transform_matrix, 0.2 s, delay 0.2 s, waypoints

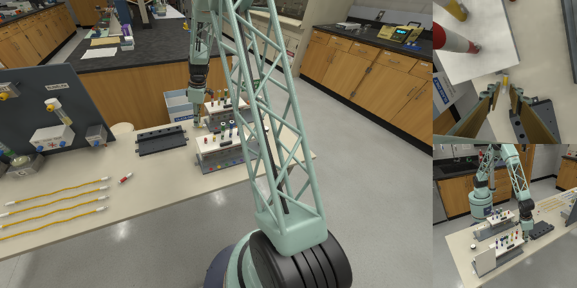R 821 -133 55, 6 7 -100, -81 59 0, 29. Base. Camera 50 170 682, 61 -35 -71, -50 -87 0
matrix: -0.585 -0.809 0.056 0.821 -0.806 0.588 0.073 -0.133 -0.092 -0.002 -0.996 0.055; gripper: 0.029
base: 0.000 0.000 0.000

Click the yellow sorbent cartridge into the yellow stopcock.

matrix: -0.585 -0.809 0.055 0.821 -0.806 0.588 0.073 -0.133 -0.091 -0.002 -0.996 0.033
